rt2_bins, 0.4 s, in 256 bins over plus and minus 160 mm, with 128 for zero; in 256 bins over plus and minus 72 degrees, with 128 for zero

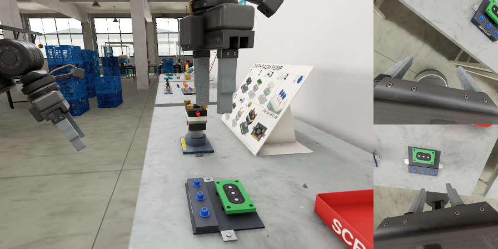R 611 -134 233, 1 0 -100, -2 -100 0, 50. L 423 156 113, 41 -11 -91, -3 -99 11, 110. Base. Camera 426 -407 298, 44 85 -29, 89 -46 -2

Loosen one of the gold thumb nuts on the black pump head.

0 128 129 128 128 128 128 139 128 129 128 128 128 128 0 183 133 146
